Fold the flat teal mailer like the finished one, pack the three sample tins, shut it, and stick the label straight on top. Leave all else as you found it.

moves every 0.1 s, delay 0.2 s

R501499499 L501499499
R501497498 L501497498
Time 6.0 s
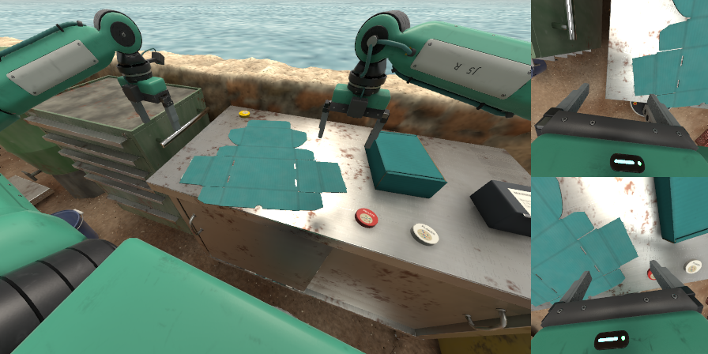C545 R552568351500600499593500462110e618526287 L422568371500600499592500462110e360540308 E523546

R500492498e499493501 L500491498e501491501
R500484498e499486501 L500483498e501483501
R500478498e499481501 L501478498e501479502
R501474499e498479501 L501474498e502476502
R501476499e498480501 L500476499e502477501
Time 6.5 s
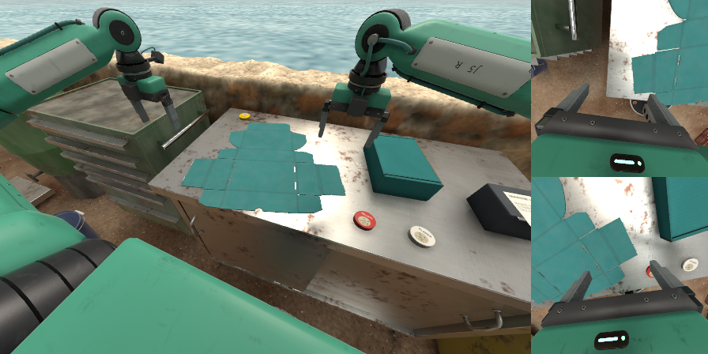C545 R552567351500600499593500462110e618526287 L422567371500600499592500462110e360540308 E523546

R501481498e499483501 L500480499e501481501
R501482499e499483501 L500482499e501481502
R500481499e499482502 L501481499e501480501
R500480498e499481502 L501479498e501479501
R501478498e499480501 L501477498e501477501
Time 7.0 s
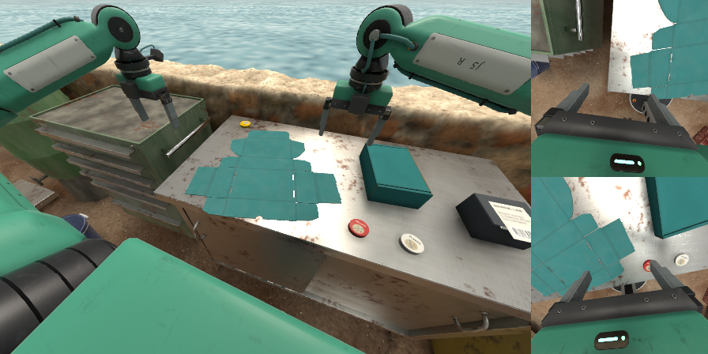C545 R552566351500600499593500462110e618526287 L422567371500600499592500462110e360539308 E523546

R501479498e499481501 L500478498e501478501
R501480499e499482502 L500480498e501480501
R500483499e499482502 L501483499e500480501
R500488499e500486502 L501487499e500482501
R501494498e500494501
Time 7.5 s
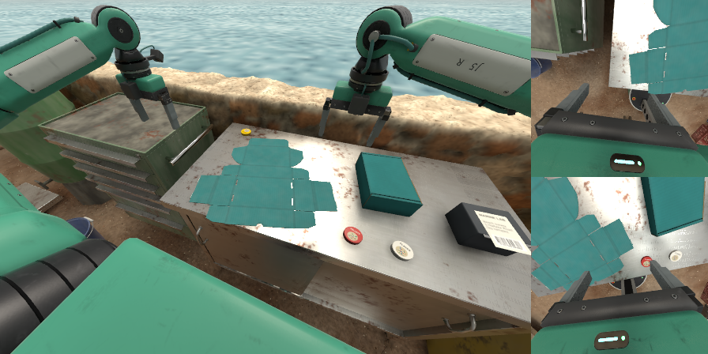C545 R552567351500600499593500462110e618526287 L422567371500600499592500462110e360540308 E523546

R501498498
hold
hold
hold
B499501500
B494507502
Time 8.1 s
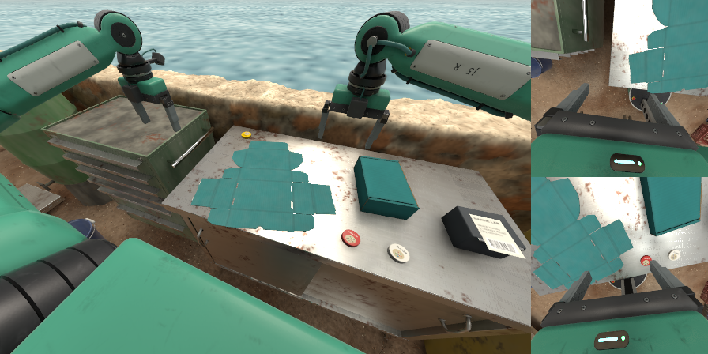C545 R552568351500600499593500462110e618527287 L422568371500600499592500462110e360540307 E523546

B485518507
B476530511
B470537513
B468539513
B471535512
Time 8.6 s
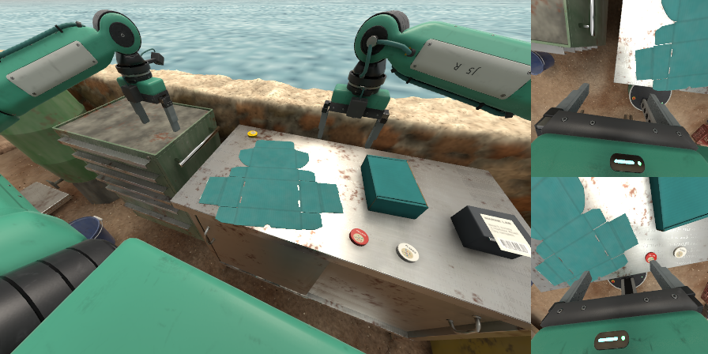C545 R551568351500600499593500462110e613526286 L421568370499600499592500462110e354541305 E523546

B478527510
B488514506
hold
hold
hold
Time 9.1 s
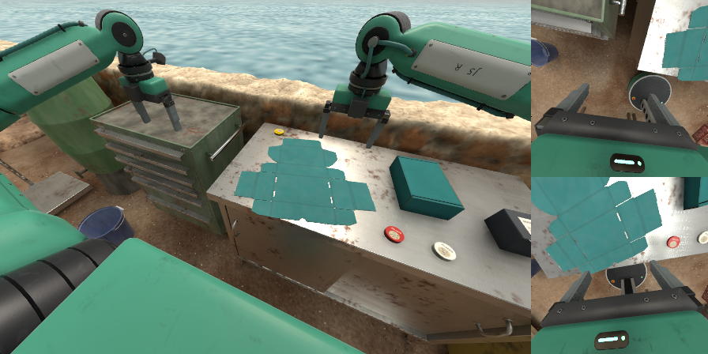C545 R553568351501600499593499462110e621527287 L423568371500600499592500462110e362540309 E523546

hold
hold
hold
hold
hold
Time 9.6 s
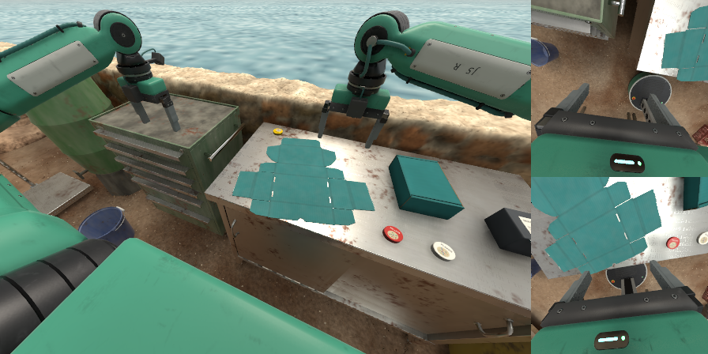C545 R552568351500600499593499462110e618526287 L422568371500600499592500462110e360540307 E523546

hold
hold
E492501
E469505
E443509
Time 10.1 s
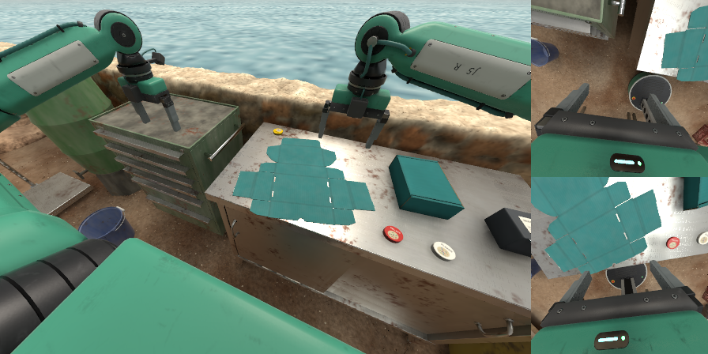C545 R552568351500600499593500462110e618527287 L422568371500600499592500462110e359540307 E523546

E427512
E433510
E457507
hold
hold
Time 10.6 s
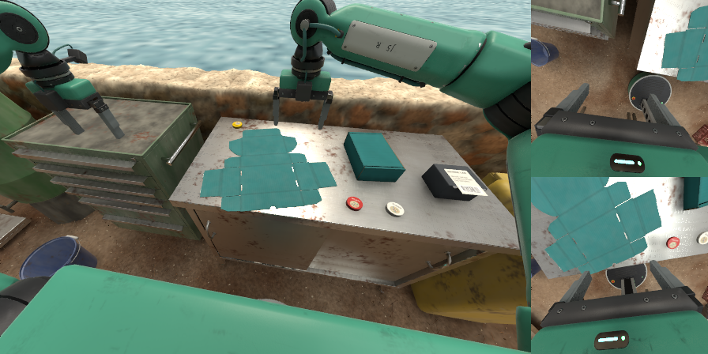C548 R514567362500600499600500491110e596526320 L384567342500600499600500491110e343539263 E505548

hold
hold
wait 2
L515512510501498500500e503496511
R501499499500500500486 L528525521502496500490
L533531525502496501500
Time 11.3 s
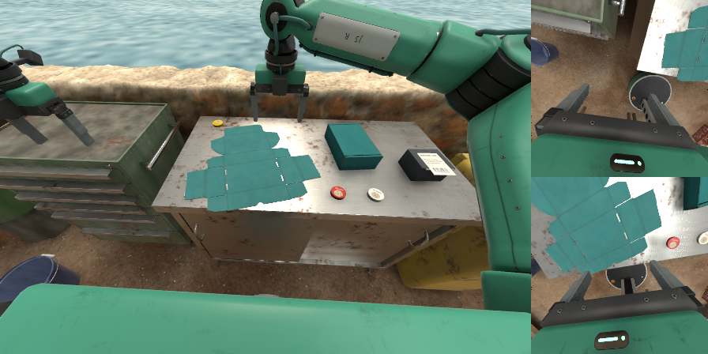C548 R508567362500600499600500496110e592526324 L380568338500600500600500496110e342539258 E503549

R502500499500500500481 L533530525503496501474
L533530524503496500500e511492530
R501499498500500500486 L533530523503496499483e512499533
L533530524503496500500e514500535
R501499499500500500486 L532530525504495500483e517496535
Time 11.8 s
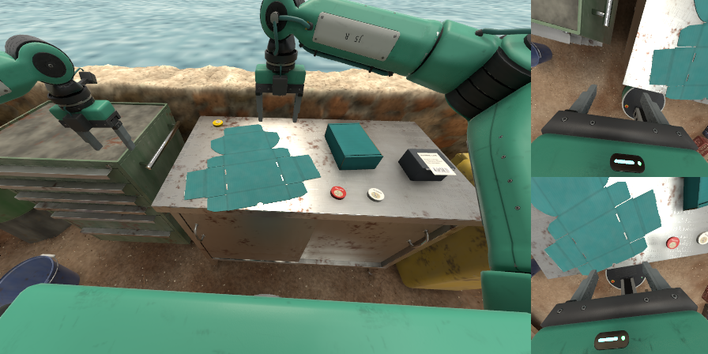C548 R508567362501600499600499496073e592526324 L397585351499600503600501503072e348534273 E503549

L533530525504495500500e519494535
R501499498500500500486 L533530524503496500483e521496536
R501499498 L533530524503496500500e523499537
R501499499500500501487 L532530525503496500483e525501537
L532529525503496500500e527504537
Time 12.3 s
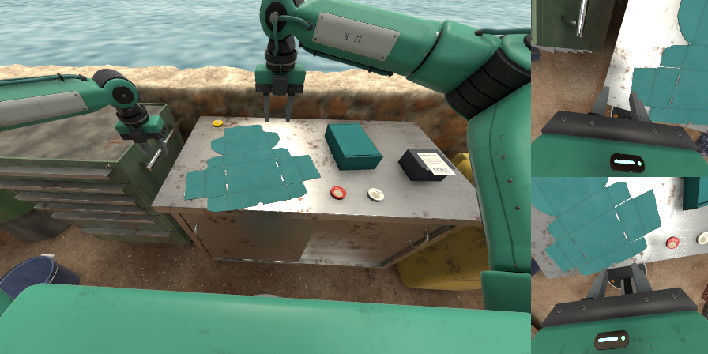C548 R508567362501600499600499496041e592525324 L414603365498600508599501512031e358532292 E503549

R501499498500500500472 L533530525503495500486e529505536
R501499498 L533530524503495499500e531506535
L530527522503496500500e529509531
L519516514503498500500
hold
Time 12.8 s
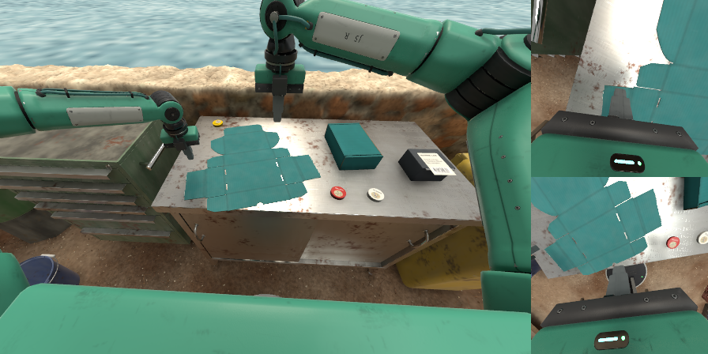C548 R508567362500600499600499496000e592525324 L431620379497599512598500520000e373535310 E503549

hold
L500498498
hold
hold
R502499499
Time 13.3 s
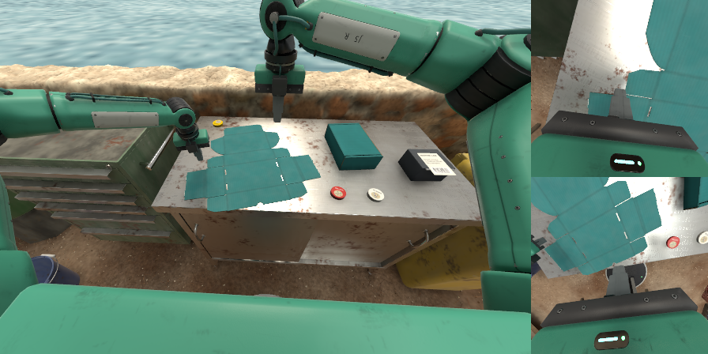C548 R508567362501600499600499496000e592525324 L434623381497599514598500521000e374536312 E503549

R502499498 L502498499
hold
hold
hold
hold
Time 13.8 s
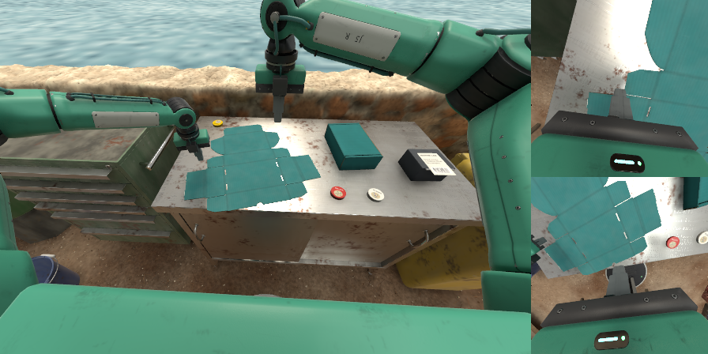C548 R508567362500600499600499496000e592525323 L435622381497599514598500521000e374535312 E503549

R500499498500501501500
R498501497499502503500
R494503495497503506500
R490505493495505510500e504508501
R486505492492508513500e505509501
R482504490490510516500e506513502
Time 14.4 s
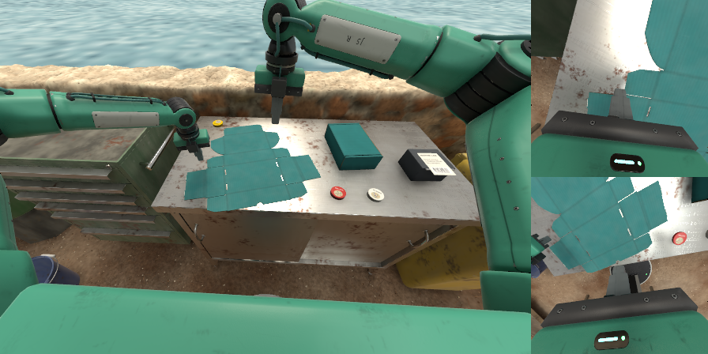C548 R505568360491599495599508490000e594528324 L435622381497599514598500521000e374535312 E503549

R478503489487513519500e509518502
R476499489484516521500e511519501
R475494491481518523500e512521500
R474489493477521524500e514524499
R476483498473524525500e514527499
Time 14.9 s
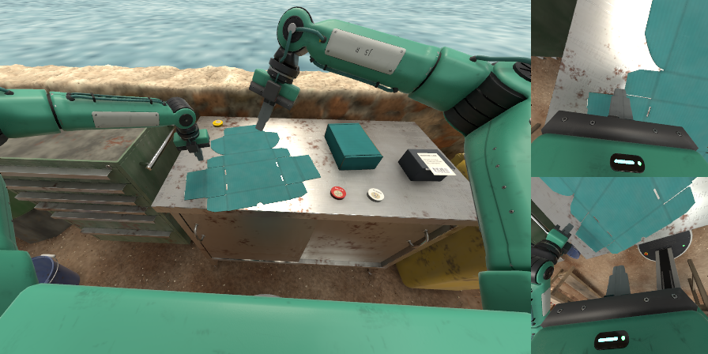C548 R493569355453585476584535458000e599536324 L435622381497599514598500521000e374535312 E503549

R479476504469527526500e515528498
R485472513465529526500e518530495
R493469524461530527500e519531493
R503470535457531527500e517532493
R514474546452532526500e518532491
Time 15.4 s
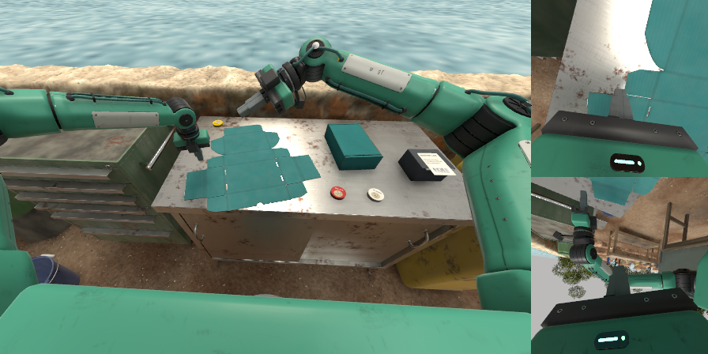C548 R482556361409534476532519407000e609550322 L435622381497599514598500521000e374535312 E503549

R526482556449532526500e518533489
R539495564446532527500e518534487
R551511568444531528500e518533485
R561529567443531528500
R568547562441531527500
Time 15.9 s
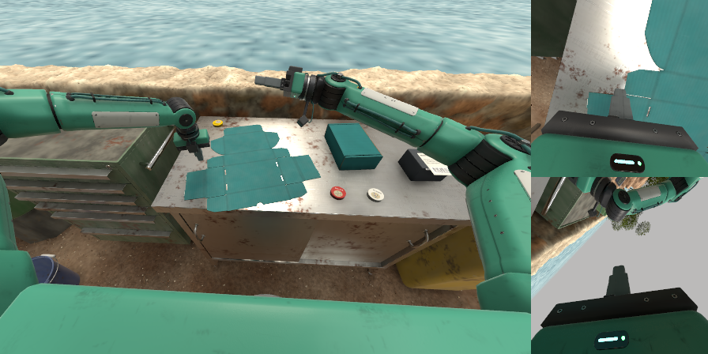C548 R498551393405486529488430430000e620567315 L435623381497599514598500521000e374535312 E503549

R573563551441530527500
R575579537442530527500
R573590521443530526500e515525479
R567595504445530524500e512523481
R547588494448528522500e504513491
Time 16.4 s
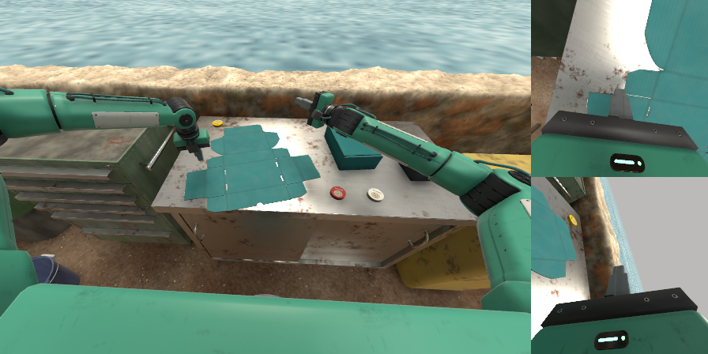C548 R537589418443514581524409533000e630580303 L435622381497599514598500521000e374535312 E503549

R517568494452525519500e488498512
R487546498457522514500e472483532
R473533498461522510500e463482537
R473521496466522507500e461479535
R478509490471521503500e464473530
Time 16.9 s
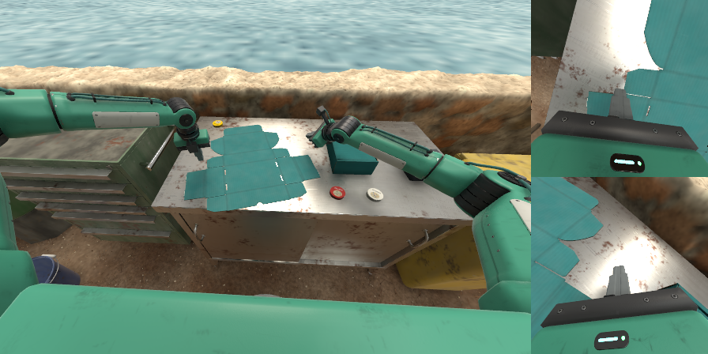C548 R544623416467570563570473566000e622578311 L435623382497599514598500521000e374536312 E503549

R483500485474520500500e466470526
R486495484477519499500e467473522
R489492485480517497500e470475517
R491490485483515496500e473476514
R493489486486513496500e476480511 Le503503503
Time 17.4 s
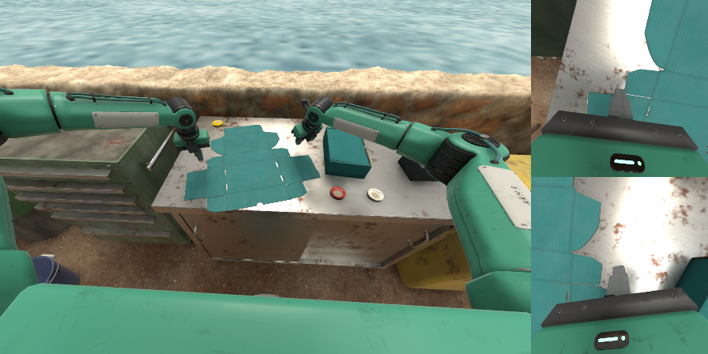C548 R535625410486594532591500541000e605563323 L435623381497599514598500521000e374536312 E503549

R495488488489511496500e480484509
R497489490492508497500e483488506
R498494492494506498500e486493505
R499495496497504499500
R500497498
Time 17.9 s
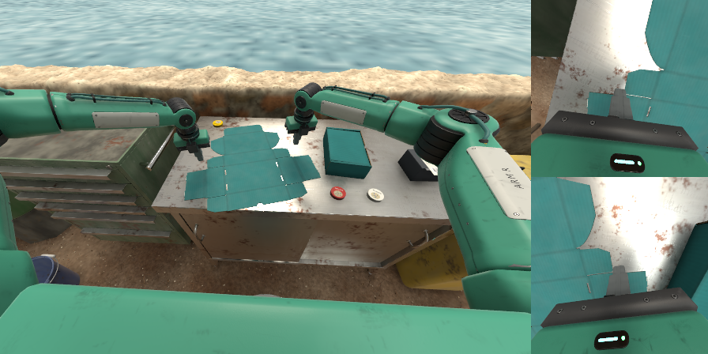C548 R532619404496599514597500522000e596553327 L435622381497599514598500521000e374535312 E503549

hold
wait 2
L500499499
hold
hold
R500499498
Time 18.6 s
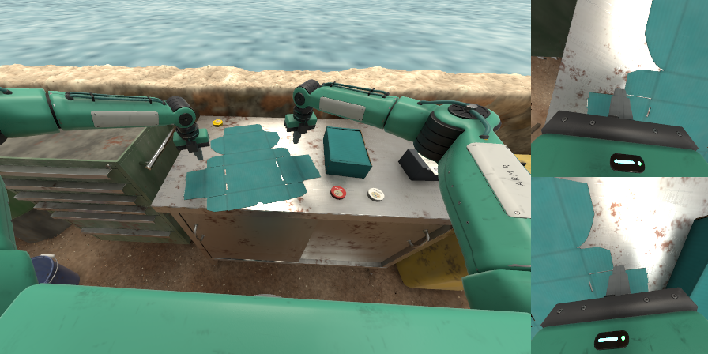C548 R532618404497599514598500521000e596552327 L434622381497599514598500521000e374535311 E503549

hold
hold
R500517498 L500511498
R500534498 L500523498
R500533498 L500522499e505510507
R501522499 L500515499e505506506
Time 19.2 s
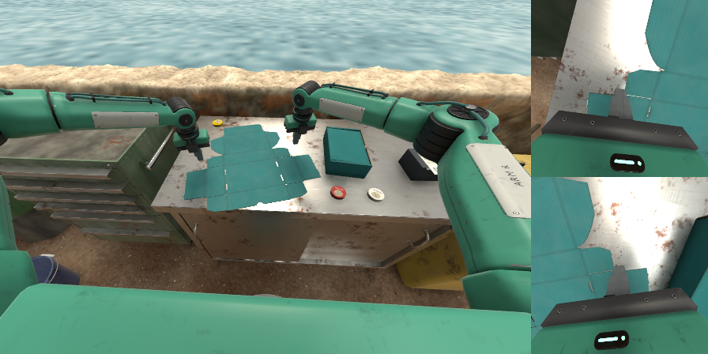C548 R531624403497599514598500521000e595557328 L434626381497599514598500521000e374538313 E503549

R501513498 L501510498e505504505
R501508498 L501507497
R500503499 L501503499
hold
L500502499
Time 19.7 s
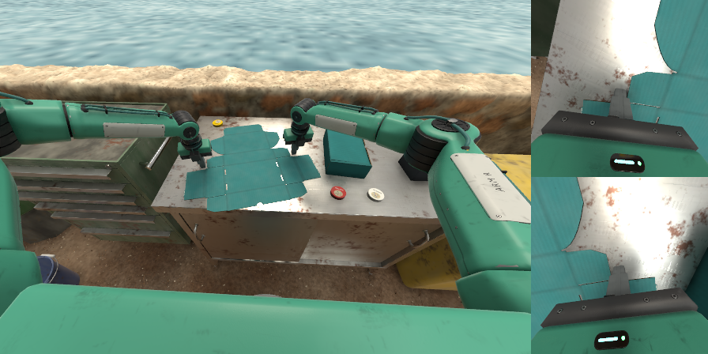C548 R531633403497599514598500521000e595561328 L434633381497599514598500521000e375540314 E503549

hold
R500503498 L501502498
R499502493 L503500494
R499500487 L505499491
R499500480499503500500 L503499493499503500500
R500500475499507500500e510496496 L499499498499507500500
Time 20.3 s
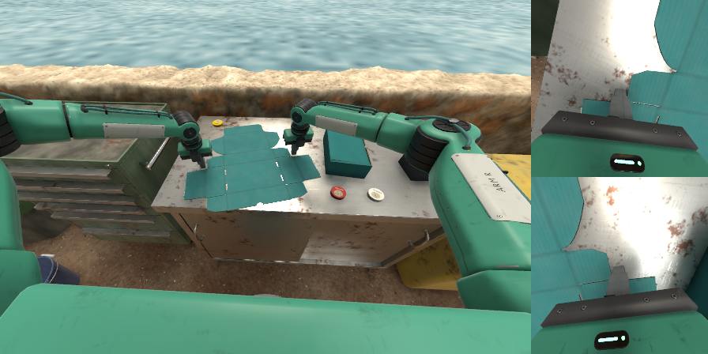C548 R531633401497599514598500521000e597560326 L435633380497599514598500521000e375539313 E503549

R501500467499509500500e515494494 L498499500500509500500
R502500462500511500500e519496492 L499499500500511500500
R504500461500511500500e520497491 L501499496500511500500
R505500462499509500500e517497492 L504499494500509500500
R505500468499507500500 L505499493500507500500
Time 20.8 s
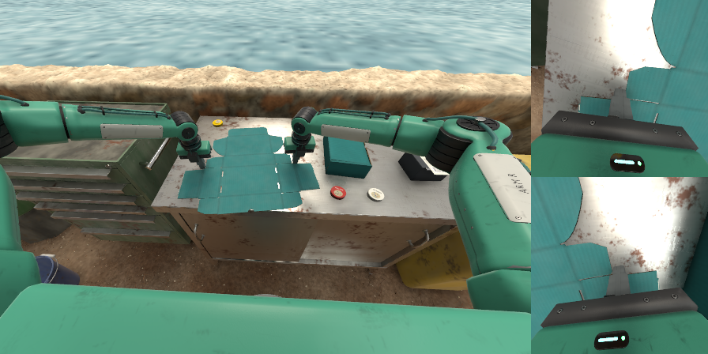C548 R532633384500599515600500504000e606557323 L435633379500599514600500504000e374540312 E503549

R504499477499505500500 L504498494500505500500
R503495489 L501493497
R502489499500500501500 L501488499
R500484503501498505500 L509485490
R499482504501497510510 L519484477499500500511
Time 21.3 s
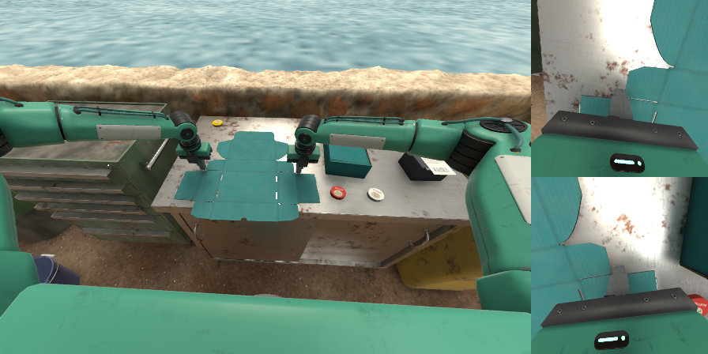C548 R534631375500599514600500496000e612555320 L436630377501599514600500496000e373539311 E503549

R500483506502496514507 L527488467e506490503
R500485509503494516513 L532496461498500500516e509492506
R501486512503494517500 L533500459e511495508
R501486513503495516510 L532501460499500500510e514497510
R500485514503495516500 L531500460498500500500e515496511
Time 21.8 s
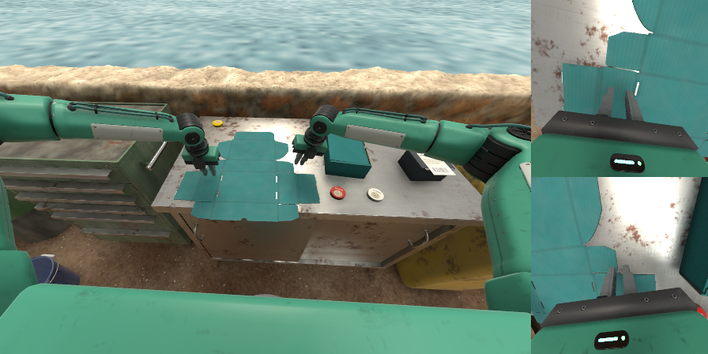C548 R533623380474595517596526505013e621558314 L450626360501599512600500496022e375535312 E503549

R500484514503494517510 L531500459498500500510
R502484514503494517500 L531500459
R502484514503495516509 L531500458499501500510
R502483514503495516500 L531500458498501500500e526498516
R501483514503494516509 L531500459498500500508e529498517
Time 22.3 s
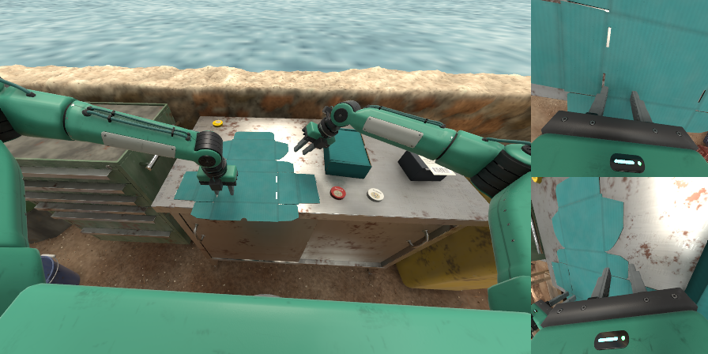C548 R533615388444581517583554517043e627566309 L467627338500600510600500496052e384533319 E503549

R501484513503494516500 L531499459e531498517
R501483513503495516509 L528500462499500499500e531500515
R502482513503495517500 L517500476
R502483513503494517508 L505499491
R501483513503494516500e487515505 L499499499499500500500
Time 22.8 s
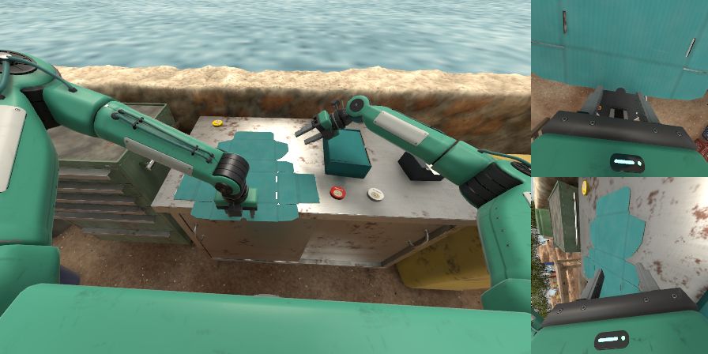C548 R534605396420559513560575528061e625576308 L482627319500600508600500496060e399531327 E503549

R501482513503495516509
R503482513503495516500
R504482512502495516503
R503481513502495516500
R503483512503495515500
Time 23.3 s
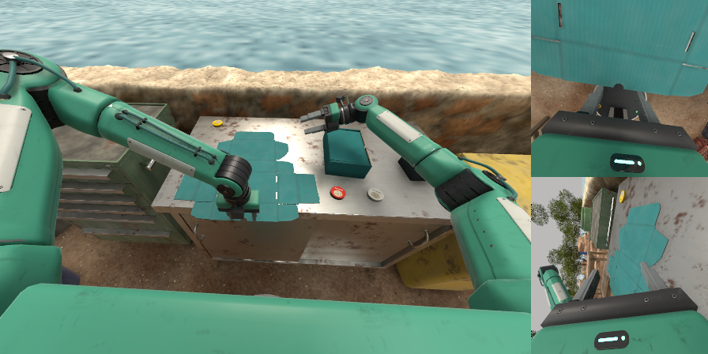C548 R536596404405530506530588536081e617584312 L482627319500600507600500496060e399532327 E503549

R501490506502497509500
R500496501
hold
hold
R499500498500500500500
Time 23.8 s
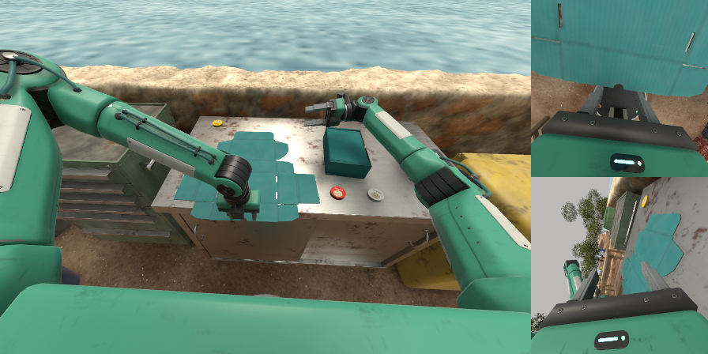C548 R537591408401516502516590540081e611586315 L482627319500600507600500496060e399532327 E503549

hold
L499500499
L498500498
hold
hold
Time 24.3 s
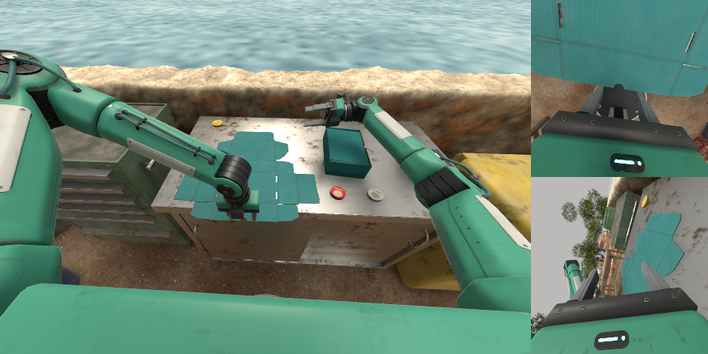C548 R537592408401516502515590540081e611586315 L482627319500600507600500496060e399532327 E503549

hold
R499498499 L500505500500499500500
L500511499500498500500
R498499500 L500512499
R498499500 L500510499
R498498499 L500508499502500500500
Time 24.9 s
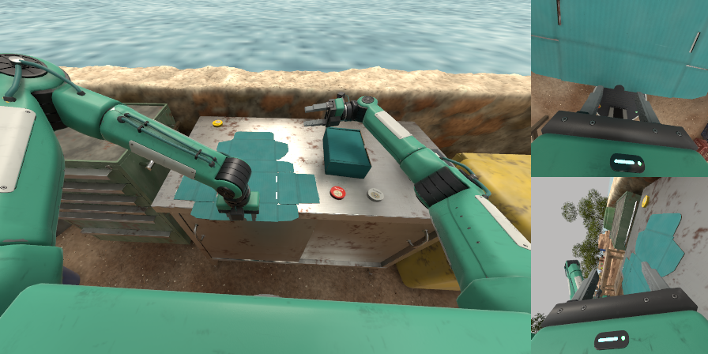C548 R537591408401516502515590540081e610586315 L482630319500600507600500498060e400534328 E503549

R498498499500499499500 L500506499503500500500
R498498499 L500505499504500499500
R498498500 L500506499504500499500
L499507500504500500500
R498498500 L500507500504500500500
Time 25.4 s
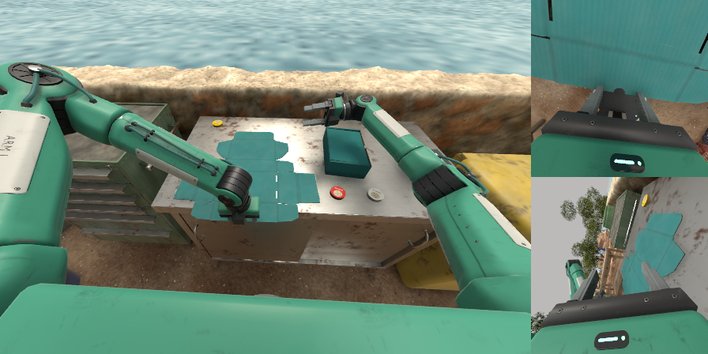C548 R536591408401517501516590540081e609585316 L482634319500599512600500498060e401537329 E503549

L499506501504500500500
R498498499 L499505501503500500500
hold
R499499499
R499499499
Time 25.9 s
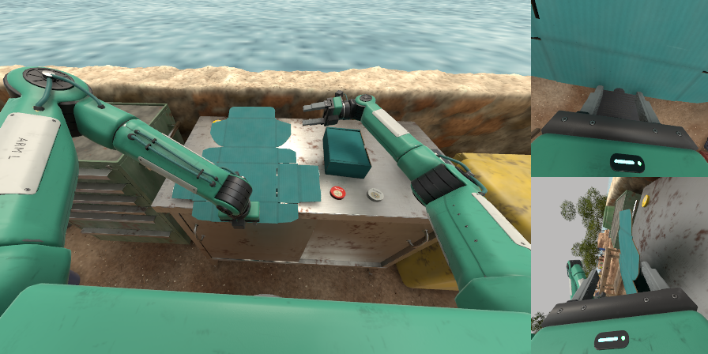C548 R536591409401517501516590540081e609585317 L482637320501598519600500498060e402539330 E503549

hold
hold
hold
R499499499
R498499499
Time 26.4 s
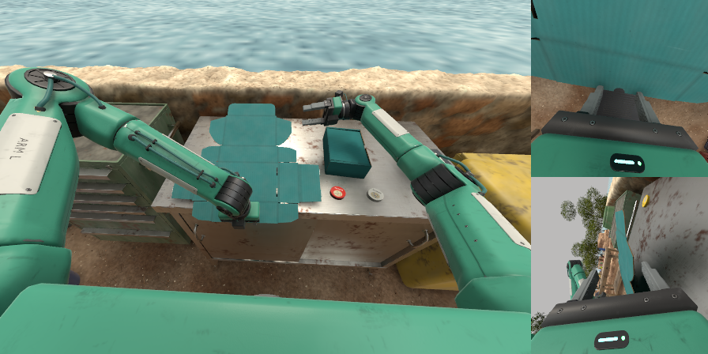C548 R535591409401517501516590540081e609585317 L482637319501598518600500498060e402539330 E503549

hold
hold
hold
R488509503497499501500
R476519507494499502492
R470519506494500501500
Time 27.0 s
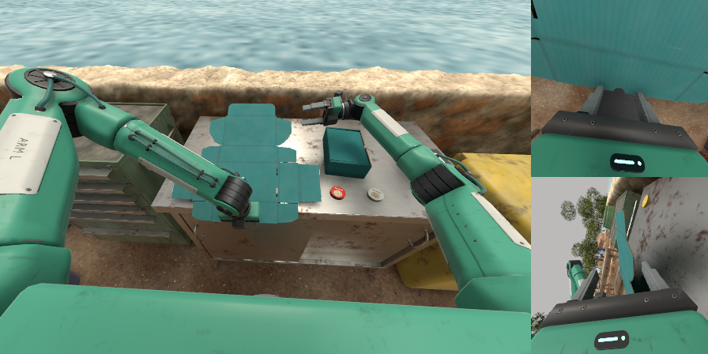C548 R533592410401516500515591538081e606585318 L482637320501598519600500498060e402539330 E503549

R471513503496500501489
R473507500
R475504499
R484501498
R495500498
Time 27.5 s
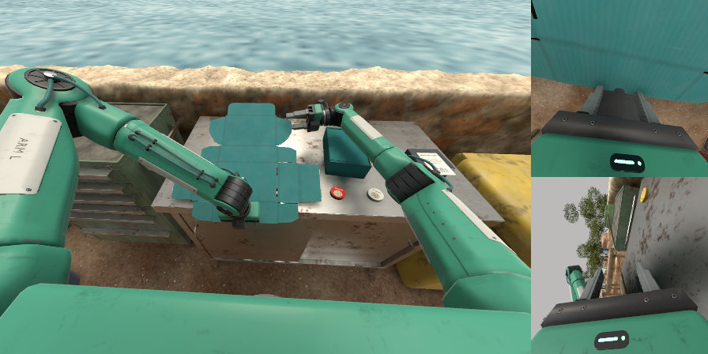C548 R518599412401514498513594532061e595589322 L482637319501598518600500498060e403539330 E503549

R500499499
R500499499500500500460
R499499499500500500460
R500499499500500500460
R500498498500500500469
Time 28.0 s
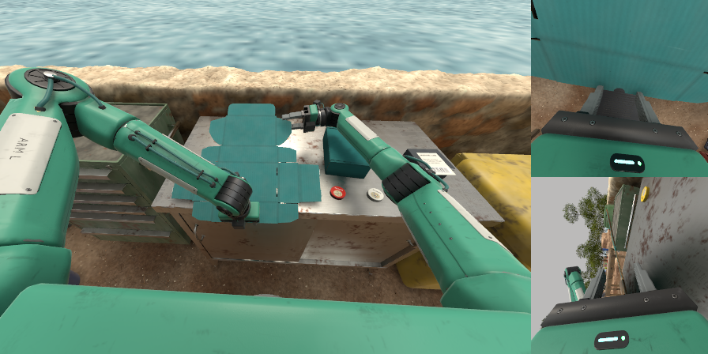C548 R517600412401514498513594532032e594589322 L482637319501598518600500498060e403539330 E503549

hold
hold
L498499500501500500500
L495489501504500500500e496489497
L491479503507500500500
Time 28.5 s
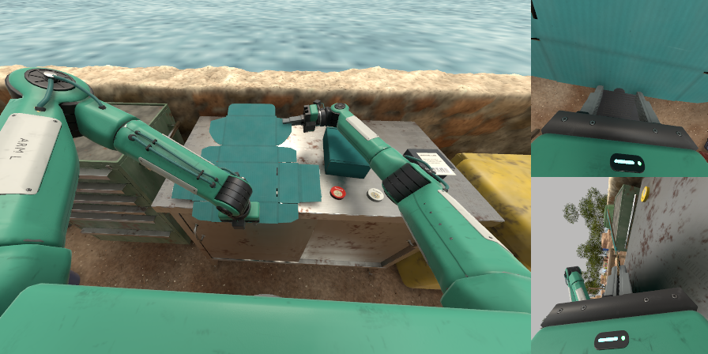C548 R517600411401514498513594532002e594589322 L482637319501598519600500497060e402539330 E503549

L487480508510500500500
R500499498 L484485515514500500500
L483486519516500500500
L483486520515500499500
L483487520515500499500e483495489
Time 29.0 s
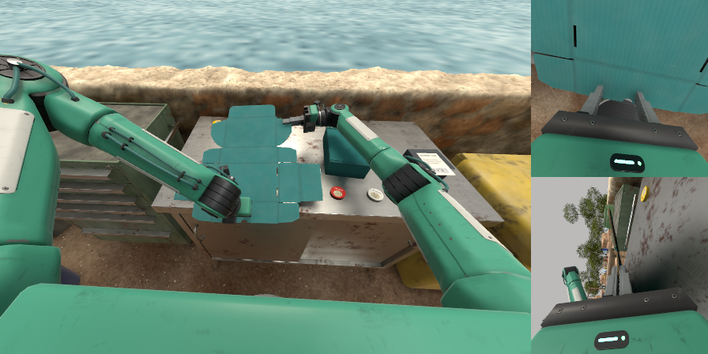C548 R517600411401514498513594532002e594589322 L475628326501592539600500497060e396533325 E503549

L485488521515500500500e485499492
L492491531513500500500e483513494
R500499499501501499500 L498495538509500500500e486516496
R499498498507501498500 L501504528503499500500e497510501
R500495496513500498500 L502510512497499500500
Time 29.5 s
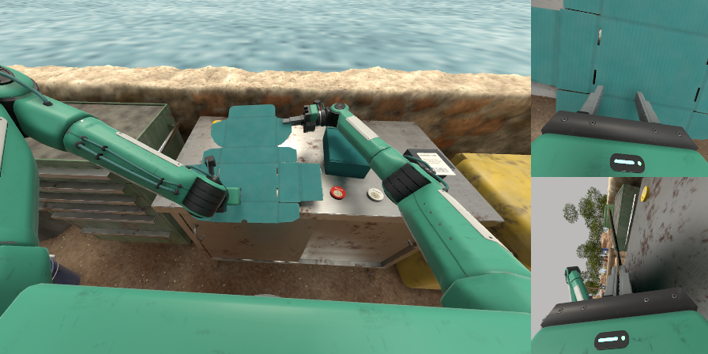C548 R517600411401515499514593533002e595589322 L469622342502580560600499497060e387535321 E503549

R501495493513500499500 L502512504494500500500
R501497492512500499500 L501511502494500500500
R500497493511500500500 L500512502494500500500
R499497493510499500500 L500514501494500501500
R499497492510499500500 L500515501494500501500
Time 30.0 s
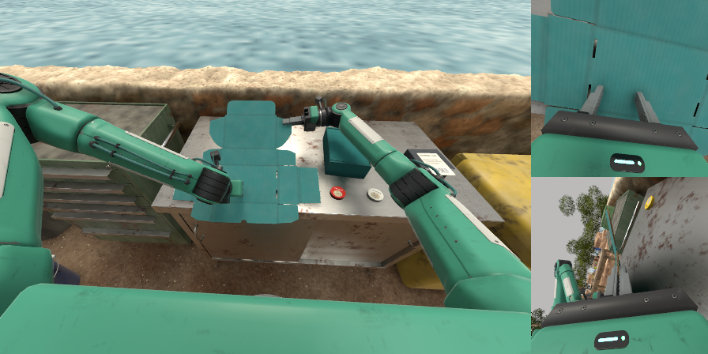C548 R517599409401517503516583553002e600592318 L469629346502585553600499497060e387537322 E503549

R500498490509499500500 L500516500495500500500
R500498491508499500500 L500515499
R500497491508499500500
R500498489509499500500
R500499487510499500500
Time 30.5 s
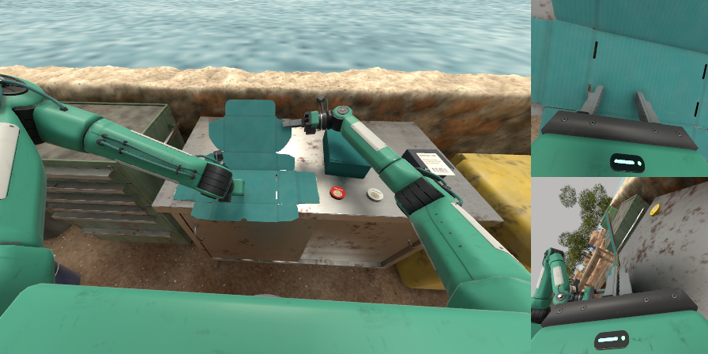C548 R516598405402516506516571569002e604596315 L469631347501587549600500498060e388538323 E503549

R500499491506499500500
R500498496
hold
hold
hold
R499492489507499500500
